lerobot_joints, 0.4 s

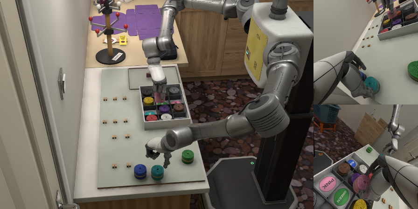R joints 72 56 -83 117 99 -43 -33, 525 -75 122, 1 0 -100, -18 98 0, 30, tips 13 17 134, 16 79 135, 7 49 68, -11 47 60. L joints 75 81 -110 116 67 -13 16, 577 329 89, -1 0 -100, -68 74 0, 39, tips 12 -12 134, 16 -89 136, 7 -47 80, -11 -43 71. Torso joints 779. Base. Camera 698 1384 1217, -8 -78 -62, -99 10 0
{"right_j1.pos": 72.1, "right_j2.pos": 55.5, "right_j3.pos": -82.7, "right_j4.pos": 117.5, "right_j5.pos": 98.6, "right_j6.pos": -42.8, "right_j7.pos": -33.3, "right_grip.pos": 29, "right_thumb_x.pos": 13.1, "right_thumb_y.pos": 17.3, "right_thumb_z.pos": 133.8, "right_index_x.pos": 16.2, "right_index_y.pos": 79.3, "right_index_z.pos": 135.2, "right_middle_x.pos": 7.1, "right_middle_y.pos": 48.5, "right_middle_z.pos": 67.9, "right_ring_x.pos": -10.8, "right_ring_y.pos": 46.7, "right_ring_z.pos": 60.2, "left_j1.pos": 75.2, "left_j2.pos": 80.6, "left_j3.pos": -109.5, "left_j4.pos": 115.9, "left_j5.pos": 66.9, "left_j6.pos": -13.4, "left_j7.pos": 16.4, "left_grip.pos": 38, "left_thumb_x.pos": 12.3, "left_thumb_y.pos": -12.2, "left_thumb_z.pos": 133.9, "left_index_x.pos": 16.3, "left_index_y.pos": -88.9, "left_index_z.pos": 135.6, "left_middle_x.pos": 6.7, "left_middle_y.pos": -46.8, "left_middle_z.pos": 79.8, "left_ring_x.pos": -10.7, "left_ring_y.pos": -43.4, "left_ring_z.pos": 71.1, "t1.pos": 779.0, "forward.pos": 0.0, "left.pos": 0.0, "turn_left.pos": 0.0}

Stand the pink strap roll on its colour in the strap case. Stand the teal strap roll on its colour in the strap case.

{"right_j1.pos": 69.2, "right_j2.pos": 60.5, "right_j3.pos": -83.3, "right_j4.pos": 126.2, "right_j5.pos": 105.3, "right_j6.pos": -49.1, "right_j7.pos": -52.5, "right_grip.pos": 14, "right_thumb_x.pos": 13.2, "right_thumb_y.pos": 35.3, "right_thumb_z.pos": 130.8, "right_index_x.pos": 18.0, "right_index_y.pos": 62.4, "right_index_z.pos": 131.3, "right_middle_x.pos": 7.1, "right_middle_y.pos": 48.1, "right_middle_z.pos": 68.3, "right_ring_x.pos": -10.7, "right_ring_y.pos": 46.0, "right_ring_z.pos": 60.6, "left_j1.pos": 70.4, "left_j2.pos": 80.5, "left_j3.pos": -106.3, "left_j4.pos": 113.6, "left_j5.pos": 61.5, "left_j6.pos": -13.4, "left_j7.pos": 21.2, "left_grip.pos": 38, "left_thumb_x.pos": 12.7, "left_thumb_y.pos": -11.8, "left_thumb_z.pos": 133.9, "left_index_x.pos": 16.3, "left_index_y.pos": -89.7, "left_index_z.pos": 135.6, "left_middle_x.pos": 6.8, "left_middle_y.pos": -46.6, "left_middle_z.pos": 79.6, "left_ring_x.pos": -10.7, "left_ring_y.pos": -43.3, "left_ring_z.pos": 71.2, "t1.pos": 780.5, "forward.pos": 0.0, "left.pos": 0.0, "turn_left.pos": 0.0}
